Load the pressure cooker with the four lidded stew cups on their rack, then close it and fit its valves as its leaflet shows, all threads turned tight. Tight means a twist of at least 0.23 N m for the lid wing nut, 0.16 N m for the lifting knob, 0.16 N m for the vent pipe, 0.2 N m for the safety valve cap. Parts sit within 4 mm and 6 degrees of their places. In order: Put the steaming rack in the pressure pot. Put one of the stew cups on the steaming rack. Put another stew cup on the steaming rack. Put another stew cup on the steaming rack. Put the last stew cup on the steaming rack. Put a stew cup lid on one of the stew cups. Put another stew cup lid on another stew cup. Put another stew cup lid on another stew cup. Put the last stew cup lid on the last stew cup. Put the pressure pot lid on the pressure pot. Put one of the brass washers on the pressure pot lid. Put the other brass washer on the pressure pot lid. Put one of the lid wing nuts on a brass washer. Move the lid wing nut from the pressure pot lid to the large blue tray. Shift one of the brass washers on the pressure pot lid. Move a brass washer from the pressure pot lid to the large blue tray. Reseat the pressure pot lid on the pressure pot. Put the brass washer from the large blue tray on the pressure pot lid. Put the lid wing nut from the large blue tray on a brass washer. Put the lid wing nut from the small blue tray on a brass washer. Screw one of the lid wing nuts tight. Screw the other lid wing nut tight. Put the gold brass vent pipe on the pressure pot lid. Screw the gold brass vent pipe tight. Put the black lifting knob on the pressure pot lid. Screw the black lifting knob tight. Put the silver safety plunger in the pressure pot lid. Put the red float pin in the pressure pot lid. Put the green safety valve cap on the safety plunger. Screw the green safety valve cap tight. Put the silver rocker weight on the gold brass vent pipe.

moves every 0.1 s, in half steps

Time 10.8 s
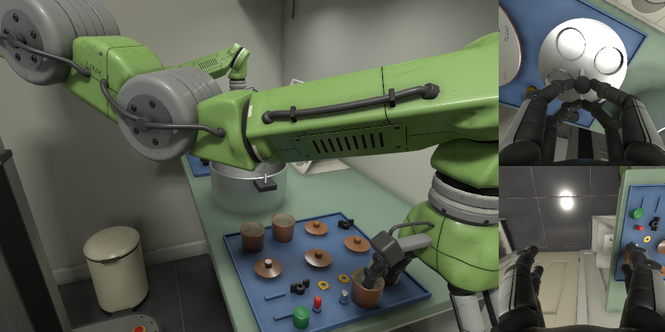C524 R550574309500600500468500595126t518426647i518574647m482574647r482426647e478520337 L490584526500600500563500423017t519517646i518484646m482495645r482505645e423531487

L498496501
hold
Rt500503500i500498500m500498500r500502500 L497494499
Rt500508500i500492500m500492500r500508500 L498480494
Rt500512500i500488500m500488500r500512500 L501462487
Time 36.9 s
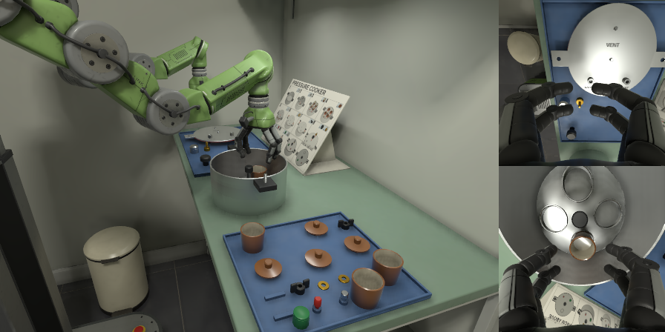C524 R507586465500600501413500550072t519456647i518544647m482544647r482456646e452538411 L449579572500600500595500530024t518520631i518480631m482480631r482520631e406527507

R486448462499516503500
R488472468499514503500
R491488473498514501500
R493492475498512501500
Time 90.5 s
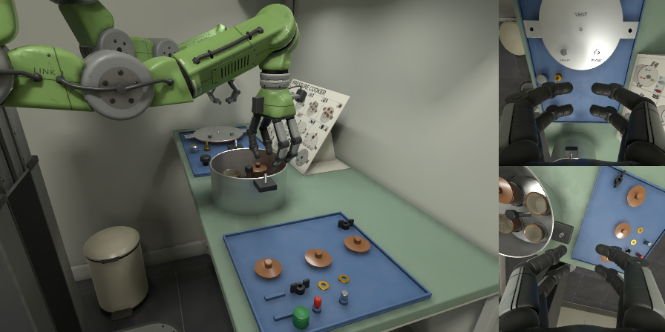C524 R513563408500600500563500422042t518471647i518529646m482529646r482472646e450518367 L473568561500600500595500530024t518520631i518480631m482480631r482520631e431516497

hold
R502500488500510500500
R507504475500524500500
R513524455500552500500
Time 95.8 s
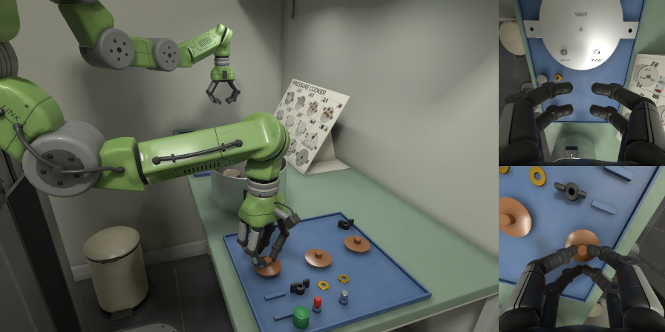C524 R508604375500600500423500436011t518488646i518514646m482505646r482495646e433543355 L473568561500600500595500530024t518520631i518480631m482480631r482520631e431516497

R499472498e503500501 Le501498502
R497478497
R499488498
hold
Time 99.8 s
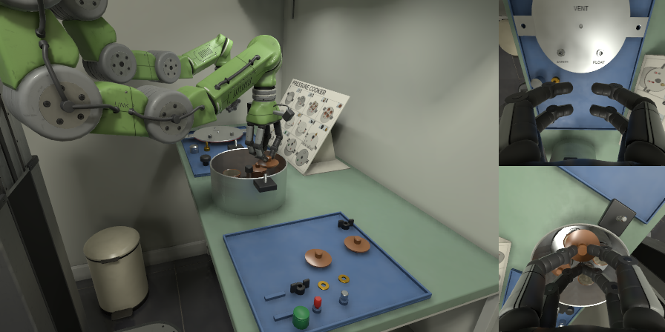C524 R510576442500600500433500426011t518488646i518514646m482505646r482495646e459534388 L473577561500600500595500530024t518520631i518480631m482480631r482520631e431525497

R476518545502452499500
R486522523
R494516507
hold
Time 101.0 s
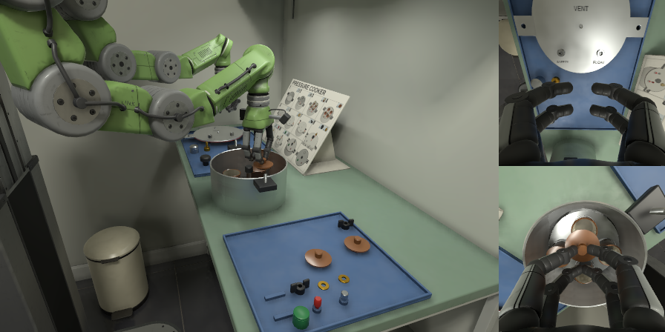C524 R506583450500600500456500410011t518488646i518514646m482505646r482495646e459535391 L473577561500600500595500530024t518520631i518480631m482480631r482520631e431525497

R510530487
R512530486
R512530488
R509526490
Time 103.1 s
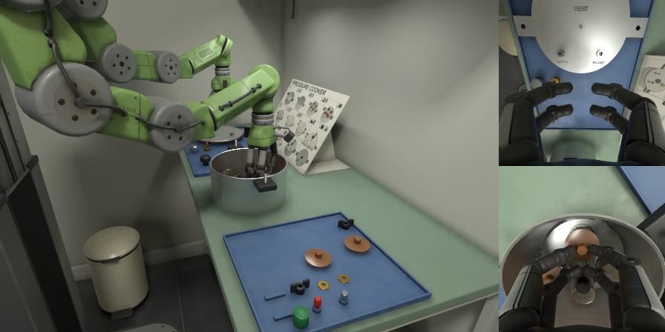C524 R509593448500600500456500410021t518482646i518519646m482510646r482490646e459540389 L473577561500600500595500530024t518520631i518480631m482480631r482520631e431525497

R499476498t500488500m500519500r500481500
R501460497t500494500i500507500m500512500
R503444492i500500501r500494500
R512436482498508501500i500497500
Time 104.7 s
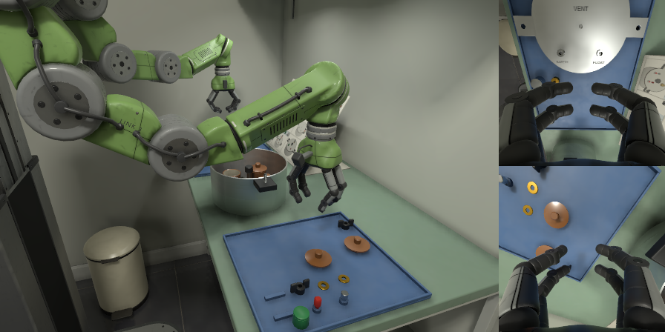C524 R538588398499600501430499572042t518471647i518529646m482529646r482471646e469545370 L473577561500600500595500530024t518520631i518480631m482480631r482520631e431525497

R522548404498594501500
R517548417497582499500
R509538444499554498500
R504528470499526498500
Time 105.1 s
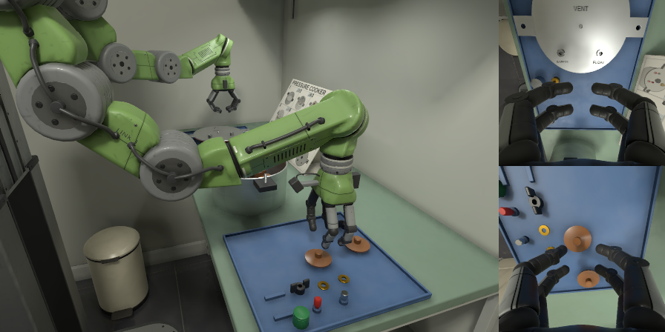C524 R542598382499600501479499598042t518471647i518529646m482529646r482471646e468550364 L473577561500600500595500530024t518520631i518480631m482480631r482520631e431525497

R501516487
R499508494500502500500
hold
hold
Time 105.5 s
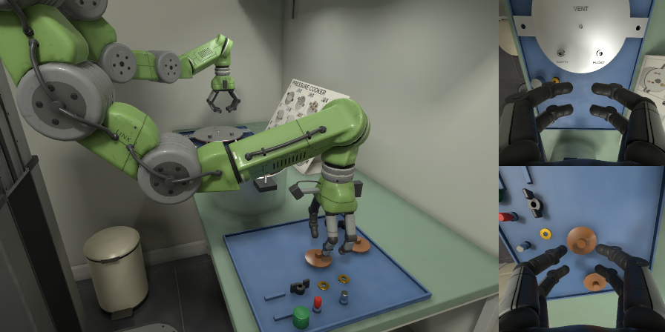C524 R542600380499600500483499599042t518471647i518529646m482529646r482471646e468550363 L473577561500600500595500530024t518520631i518480631m482480631r482520631e431525497

hold
R497504499t500505500i500495500m500495500r500504500
R497512499499500498500
R497522499t500505500i500495500r500504500
R497528499t500505500i500495500m500495500r500504500
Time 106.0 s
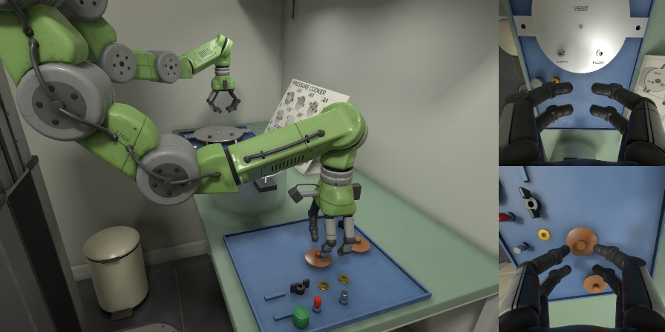C524 R542603381500600500483500599033t518476647i518524646m482524646r482475646e467551363 L473577561500600500595500530024t518520631i518480631m482480631r482520631e431525497

R498524496t500505500i500495500m500495500r500504500
R498518496t500505500i500495500r500504500
Rt500505500i500495500m500495500r500504500
R497502499t500505500i500495500m500495500r500504500
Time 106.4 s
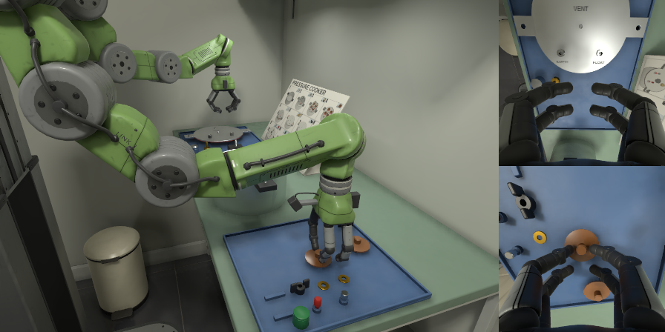C524 R542607380500600500483500599021t518482647i518519646m482519646r482479646e467552363 L473577561500600500595500530024t518520631i518480631m482480631r482520631e431525497

Rt500505500i500495500r500504500
Rt500505500i500495500m500495500r500504500
Rt501500500i500495500m500495500r500504500
Ri500500499m500495500r500504500
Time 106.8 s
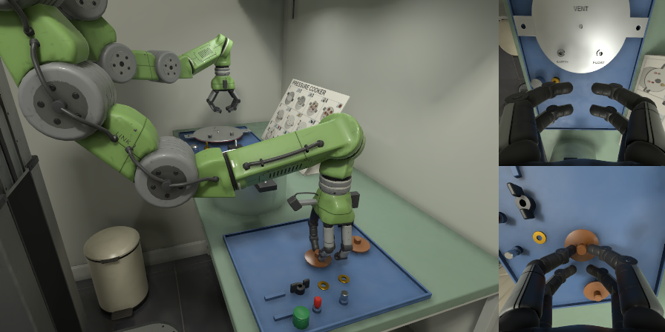C524 R542607381500600500483500599014t518485647i518515647m482513647r482484646e467552363 L473577561500600500595500530024t518520631i518480631m482480631r482520631e431525497

Ri500500499m500495500r500504500
Rm500495500r500504500
Rm500495500r500504500
Rm500495500r500504500
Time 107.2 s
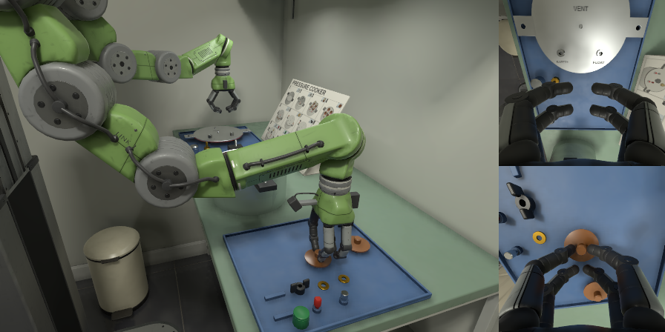C524 R542607381500600500483500599015t519484647i518516646m482508647r482488646e467552363 L473577561500600500595500530024t518520631i518480631m482480631r482520631e431525497

Rr500504500
Rr500505500
Rr500505500
Rt500502499i500499500m500498499r500501499
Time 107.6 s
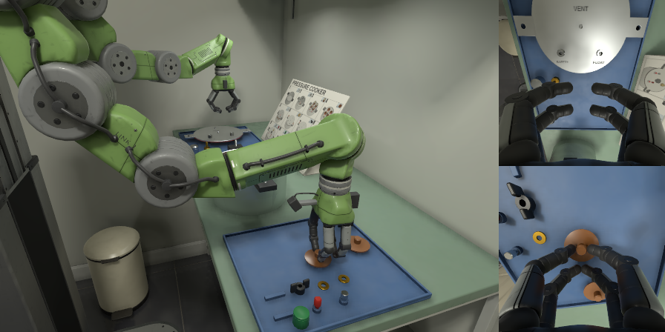C524 R542607381500600500483500599015t519484647i518516646m482506647r482492647e467552363 L473577561500600500595500530024t518520631i518480631m482480631r482520631e431525497

Rt500508497i500491497m500489495r500509495
Rt500513495i500482493m500481490r500517491
Rt500516493i500477490m500477487r500522488
hold
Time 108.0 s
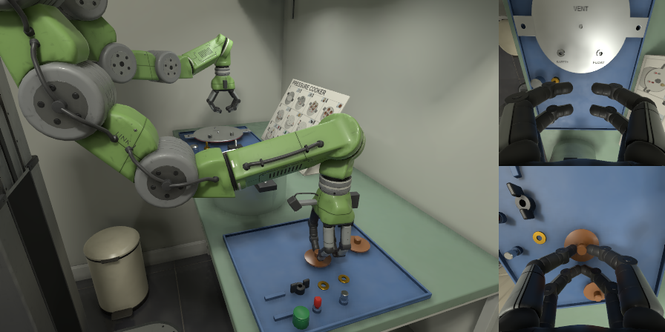C524 R542607381500600500483500599011t519487646i518514646m482503646r482493646e467552363 L473577561500600500595500530024t518520631i518480631m482480631r482520631e431525497

Ri500478490m500478487
hold
R499492498
R499486498
R499476498
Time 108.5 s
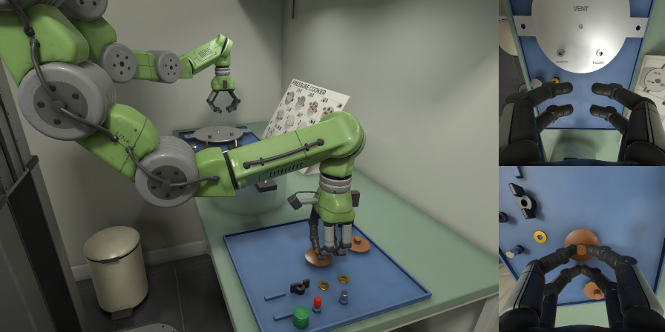C524 R542606381500600500483500599011t519487646i518514646m482503646r482493646e467552363 L473577561500600500595500530024t518520631i518480631m482480631r482520631e431525497

R499470498
R498470496
R497478499
R499486498
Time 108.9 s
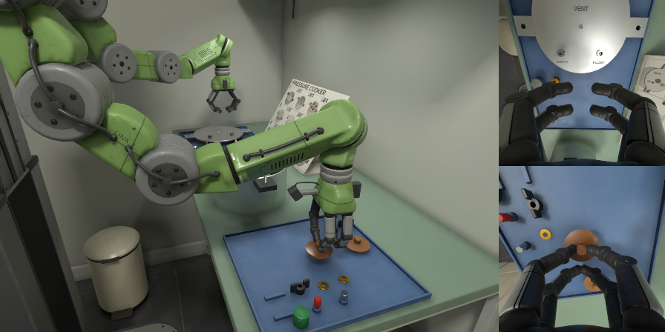C524 R542601380500600500483500599011t519487646i518514646m482503646r482493646e467551363 L473577561500600500595500530024t518520631i518480631m482480631r482520631e431525497

hold
hold
hold
R491486508500502500500
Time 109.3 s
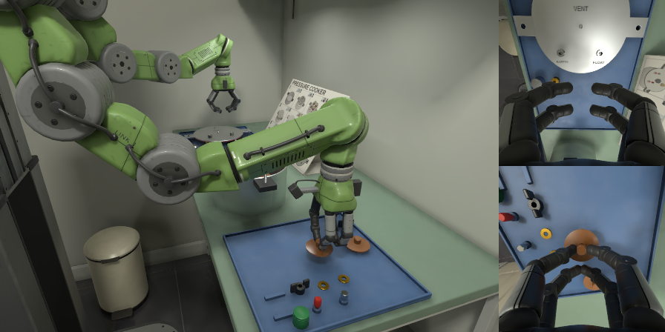C524 R542600381500600500483500599011t519487646i518514646m482503646r482493646e468551363 L473577561500600500595500530024t518520631i518480631m482480631r482520631e431525497

R480470524500506500500
R465450545500510500500
R453436564498516501500
R444422578500518500500
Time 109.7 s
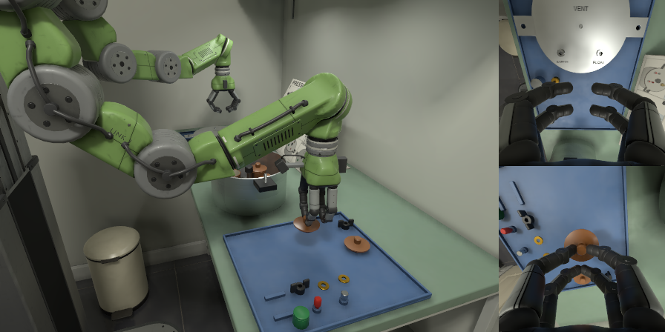C524 R535589391501600499492501600011t519487646i518514646m482503646r482493646e465550366 L473577561500600500595500530024t518520631i518480631m482480631r482520631e431525497

R439414587501520502500
R436412590501522502500
R435416593501522502500
R429436598501524502500
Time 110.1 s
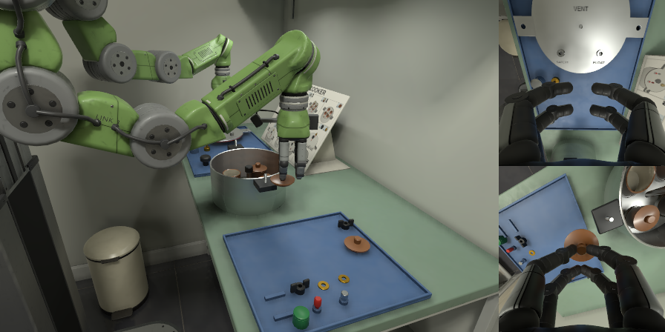C524 R524574408501600499505501600011t519487646i518514646m482503646r482493646e461540373 L473577561500600500595500530024t518520631i518480631m482480631r482520631e431525497

R425458604501526502500
R423486609501526502500
R422506614501526502500
R420522613501528502500
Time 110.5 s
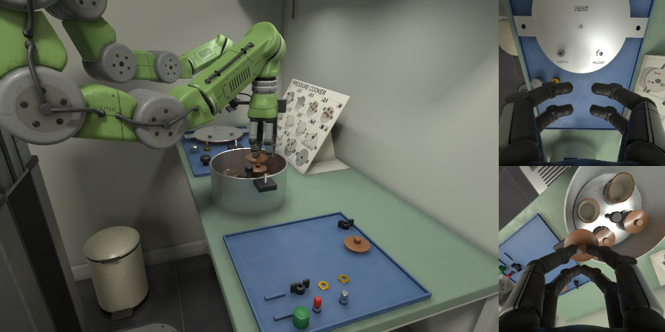C524 R510570431501600499523501597011t519487646i518514646m482503646r482493646e457535381 L473577561500600500595500530024t518520631i518480631m482480631r482520631e431525497

R421530610503528501500
R429536598503526501500
R440536582503522501500
R459534552
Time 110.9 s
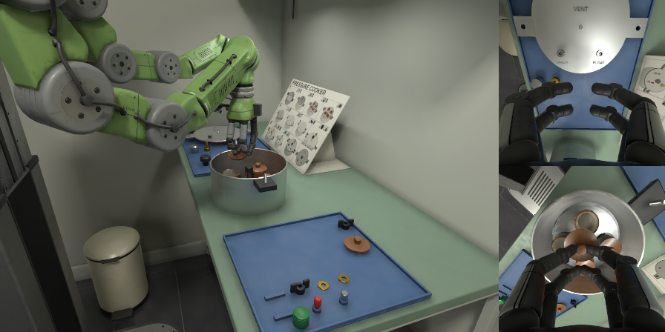C524 R495578453500600498541502591011t519487646i518514646m482503646r482493646e455541392 L473577561500600500595500530024t518520631i518480631m482480631r482520631e431525497

R478530525503506501500
R492520506
R496508500
R499502498
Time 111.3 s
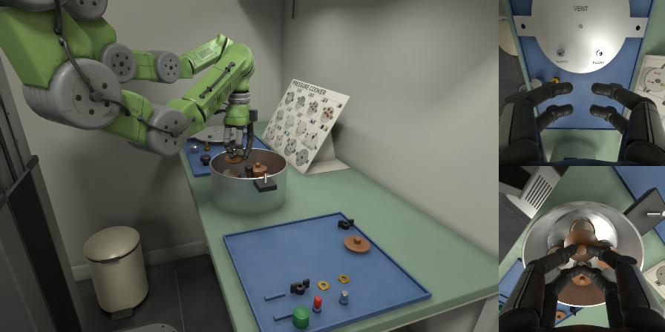C524 R493581455499600499543501590011t519487646i518514646m482503646r482493646e454544394 L473577561500600500595500530024t518520631i518480631m482480631r482520631e431525497

Re495464489
Re495462489
Re495464489
Re495464489
Re493464490
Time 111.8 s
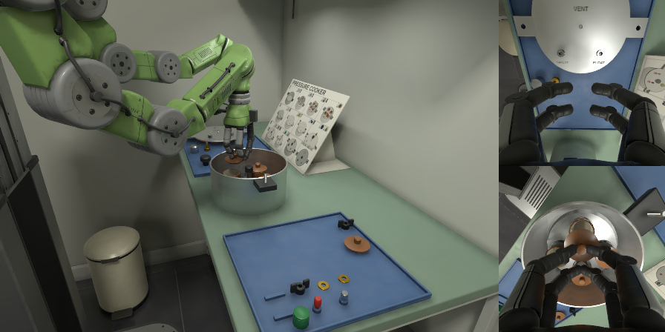C524 R493582456499600499543501590011t519487646i518514646m482503646r482493646e454544394 L473577561500600500595500530024t518520631i518480631m482480631r482520631e431525497

Re493464490
Re493462490
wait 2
R495510498
R491520499
R490528502
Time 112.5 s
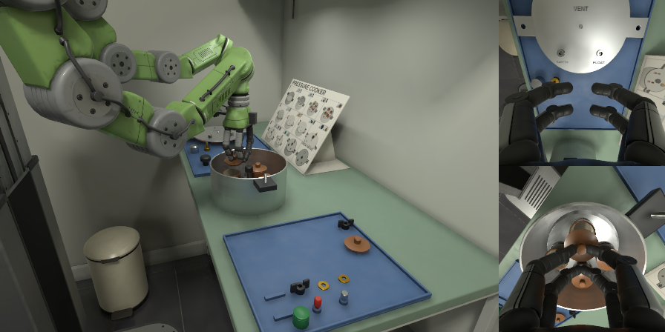C524 R492584456499600499543501590011t519487646i518514646m482503646r482493646e454545394 L473577561500600500595500530024t518520631i518480631m482480631r482520631e431525497

R489526505
R488528503
R491526499
R495518498
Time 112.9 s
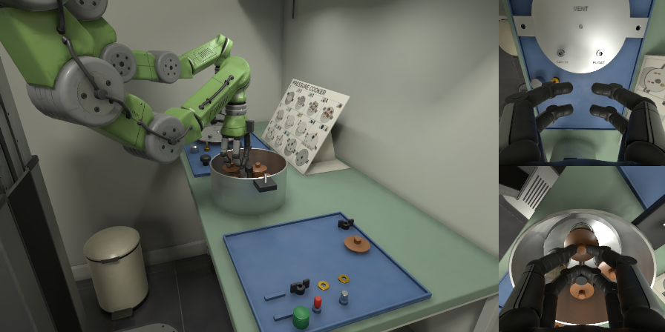C524 R491589457499600499543501590011t519487646i518514646m482503646r482493646e453548393 L473577561500600500595500530024t518520631i518480631m482480631r482520631e431525497

R497510499
R499508498502500499500
R498510496
R498510496
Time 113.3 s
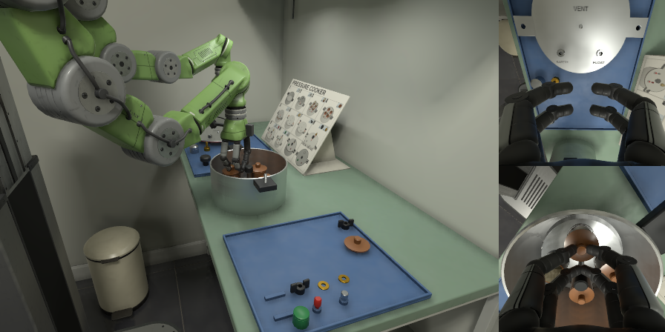C524 R491592457500600500543500591011t519487646i518514646m482503646r482493646e452549393 L473577561500600500595500530024t518520631i518480631m482480631r482520631e431525497

R498508496
R499504498
hold
hold
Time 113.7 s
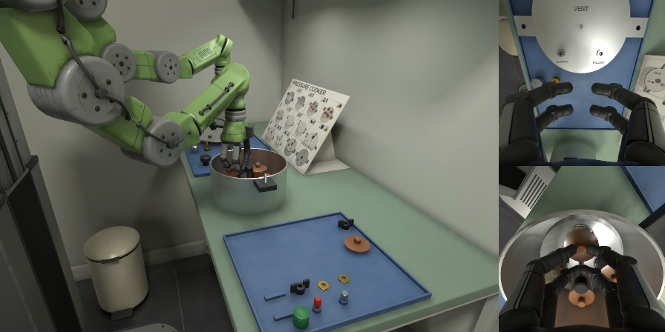C524 R491593457500600500543500591011t519487646i518513646m482503646r482493646e452549392 L473577561500600500595500530024t518520631i518480631m482480631r482520631e431525497

hold
R498502496t500508497i500489496m500488495r500511495
Rt500501500i500499500m500499500r500501500
R498500496t500499500i500501500m500501500r500499500
Rt500498500i500502500m500501499r500499500
R498500496t500498499i500502499m500502499r500498499
R498498496t500498500i500503500m500502500r500498500
R498496496t500492500i500510501m500512500r500488500
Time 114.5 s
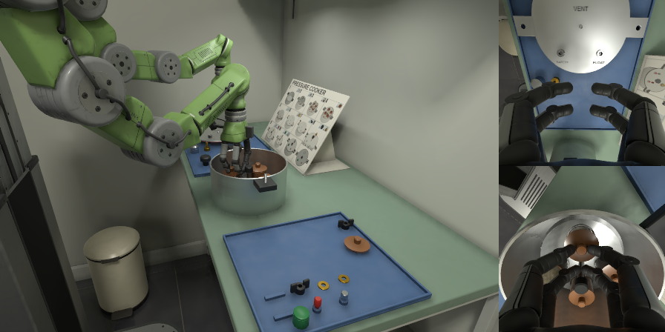C524 R491593457500600500543500590017t519483646i518516645m482506646r482490646e452549392 L473577561500600500595500530024t518520631i518480631m482480631r482520631e431525497

R498490496t500487501i500515501m500521501r500483501
R499476498t500488500m500520500r500484500
R499460498t500494500i500506500
R506442493500496500500i500501500r500495500
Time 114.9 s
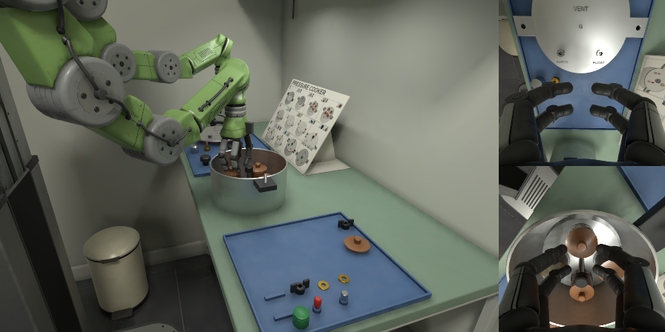C524 R491589457500600500543500590043t519471647i518530647m482526647r482473646e452548393 L473577561500600500595500530024t518520631i518480631m482480631r482520631e431525497

R518434481500488500500
R548446455498456501500
R578466432498424501500
R595482416498404501500
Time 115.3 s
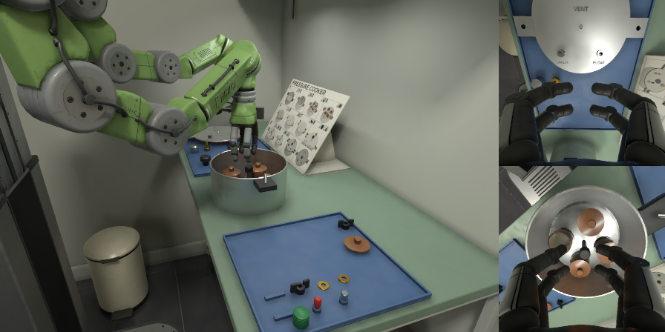C524 R497579451500600500523500597043t519470647i518529647m482528646r482472647e456542391 L473577561500600500595500530024t518520631i518480631m482480631r482520631e431525497

R601488411500400500500
R605492410499400498500
R603496410499402498500
R601508411499402498500
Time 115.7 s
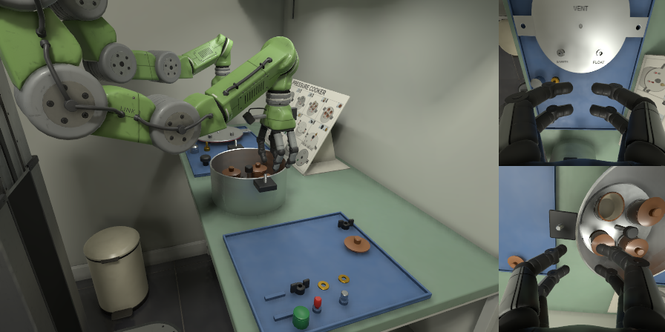C524 R520577431500600500448500585043t519470647i518529647m482529646r482472647e464537383 L473577561500600500595500530024t518520631i518480631m482480631r482520631e431525497

R599522412499402498500
R598536414499404498500
R596544415499406498500
R596552415499408498500
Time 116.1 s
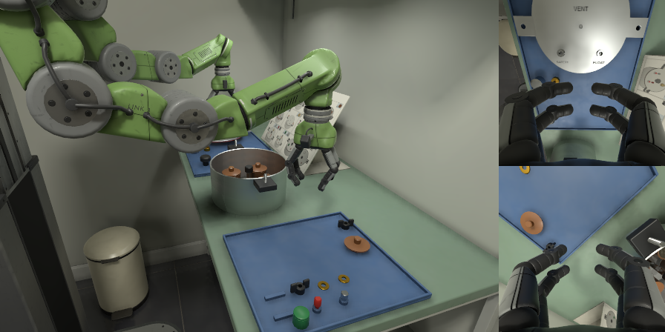C524 R538582416499600500409499541043t519470647i518529647m482529646r482471647e473535378 L473577561500600500595500530024t518520631i518480631m482480631r482520631e431525497

R592554419499412498500
R582552428501418497500
R568548440501430497500
R545538459501454497500
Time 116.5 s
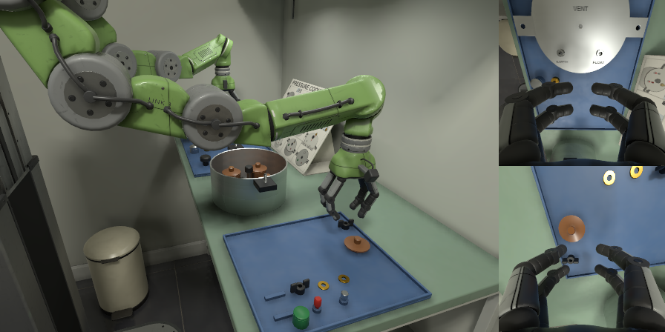C524 R557595398499600499403499477043t519470647i518529647m482529646r482471647e485531373 L473577561500600500595500530024t518520631i518480631m482480631r482520631e430525497

R525528476501476497500
R509516490
R502508495
Re501476502
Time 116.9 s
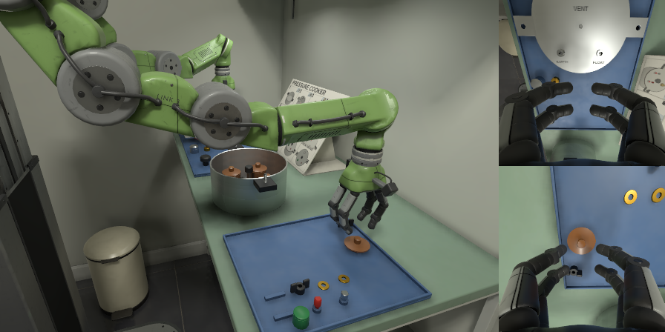C524 R561599395499600500406499467043t519470647i518529647m482529646r482471647e487531372 L473577561500600500595500530024t518520631i518480631m482480631r482520631e430525497

Re503476503 Le503500503
hold
hold
hold
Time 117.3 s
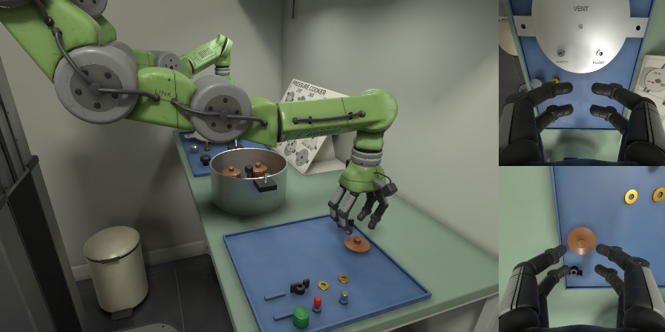C524 R561599395500600499406500467043t519470647i518529647m482529646r482471647e487528373 L473577561500600500595500530024t518520631i518480631m482480631r482520631e431525497

hold
R497506499t499503500i500497500m500498500r500503500
R497516499t499505500i500495500m500495500r500505500
R496526500502498499500t500505500i500495500r500505500
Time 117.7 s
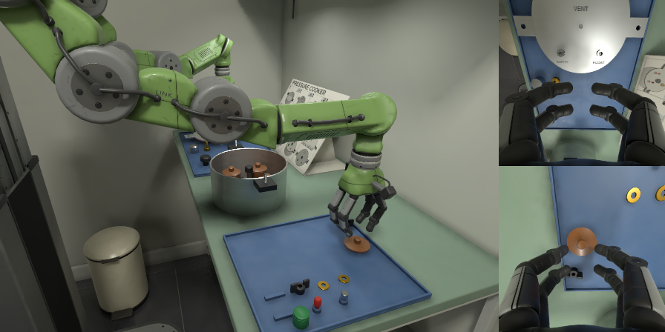C524 R561601396500600499406500467038t518473647i518527647m482527646r482474647e487528373 L473577561500600500595500530024t518520631i518480631m482480631r482520631e431525497

R497530499t500505500i500495500m500496500r500505500
R497528497t500505500i500495500m500496500r500505500
R498518496t500505500i500495500m500496500r500505500
R497510497t500505500i500495500m500496500r500505500
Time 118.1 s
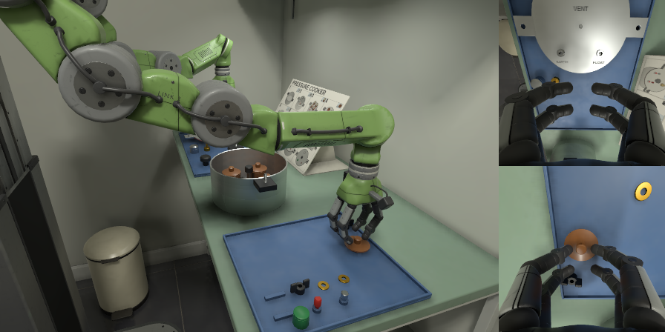C524 R561607396500600500406500466024t518480647i518520647m482521646r482480647e488530373 L473577561500600500595500530024t518520631i518480631m482480631r482520631e431525497

Rt500505500i500495500m500496500r500505500
Rt500505500i500495500m500496500r500505500
Rt500505500i500495500m500496500r500505500
Rt500505500i500495500m500496500r500505500
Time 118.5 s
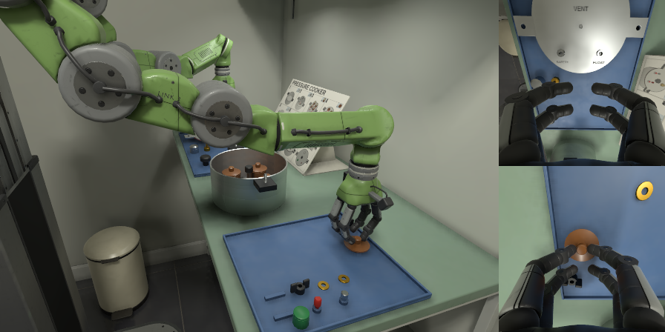C524 R561607396500600500406500466014t518485647i518516647m482517646r482486647e487530373 L473577561500600500595500530024t518520631i518480631m482480631r482520631e431525497

Rt500500499i500499500m500496500r500505500
Rt500500499m500496500r500505500
Ri500500499m500496500r500505500
Rm500495500r500505500
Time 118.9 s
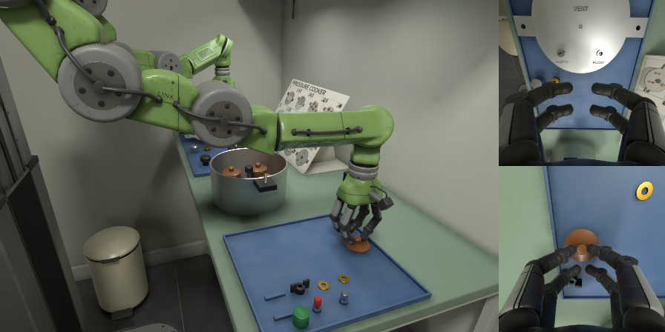C524 R560607396500600500406500466015t518485647i518516647m482512646r482492647e487530373 L473577561500600500595500530024t518520631i518480631m482480631r482520631e431525497

Rr500505500
Rm500495500
Rm500495500
Rm500495500
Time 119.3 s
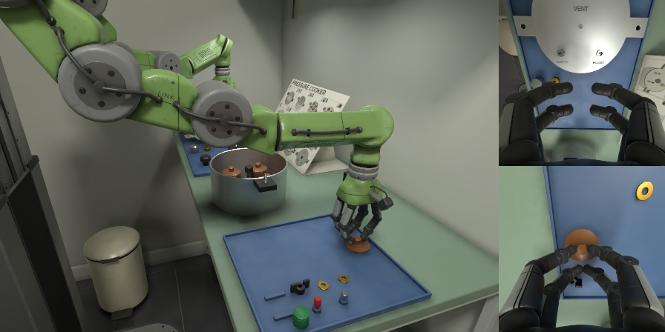C524 R560607396500600500406500466015t518485646i518516646m482508647r482494647e487530373 L473577561500600500595500530024t518520631i518480631m482480631r482520631e431525497

Rt500504499i500495498m500495497r500507497
Rt500510496i500486495m500487493r500516492
Rt500515494i500478491m500480488r500523487
Rt500515493i500478490m500479488r500523486
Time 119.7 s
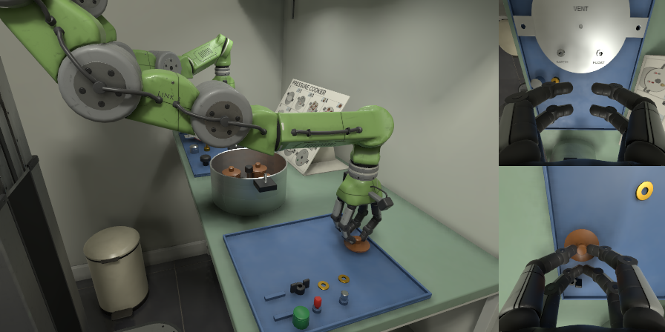C524 R560607396500600500406500466011t518487646i518514646m482507646r482496646e487530373 L473577561500600500595500530024t518520631i518480631m482480631r482520631e431525497

Rm500478488
Rt500515493r500523487
hold
R498492496
R498486496
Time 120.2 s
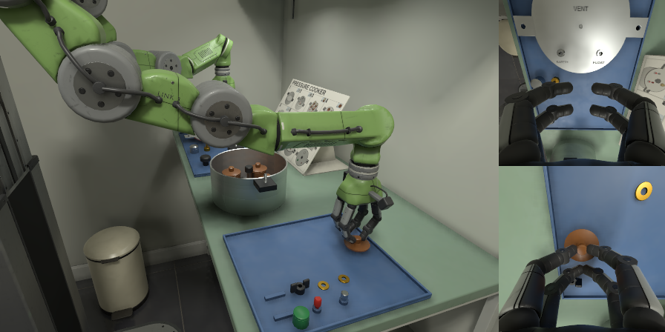C524 R561606396500600500406500466011t518487646i518514646m482507646r482496646e487530373 L473577561500600500595500530024t518520631i518480631m482480631r482520631e431525497

R499476498
R499470498
R497470499
R497476497
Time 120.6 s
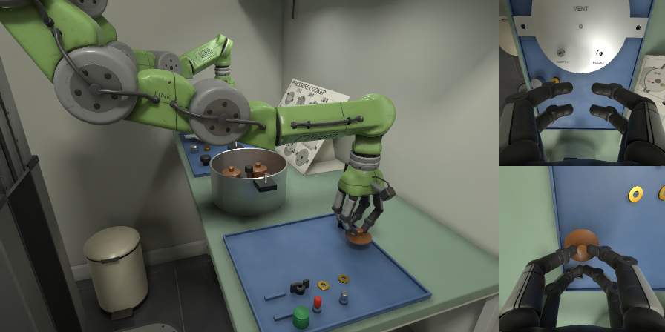C524 R561601396500600500406501466011t518487646i518514646m482507646r482496646e487529372 L473577561500600500595500530024t518520631i518480631m482480631r482520631e431525497

R497486497
hold
hold
hold
R489488511500504500500
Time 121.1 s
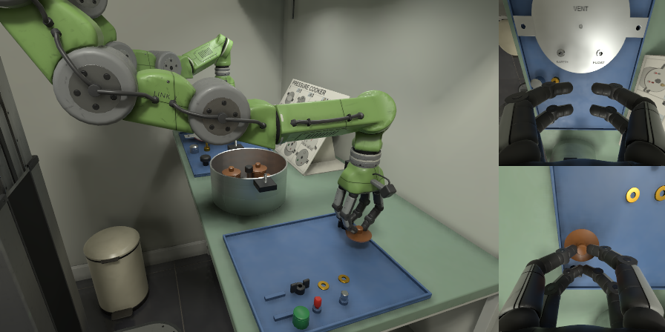C524 R560600396500600500406500466011t518487646i518514646m482507646r482496646e487529372 L473577561500600500595500530024t518520631i518480631m482480631r482520631e431525497

R475476528500510500500
R456458549500518500500
R440448567498526501500
R424436582498532501500
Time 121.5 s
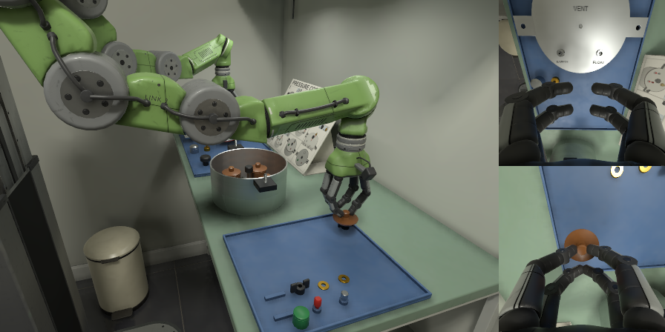C524 R553593405501600500403501477011t518487646i518514646m482507646r482496646e481530376 L473577561500600500595500530024t518520631i518480631m482480631r482520631e431525497

R415432586500534500500
R406432586501536502500
R401438584501538502500
R395450580501538502500
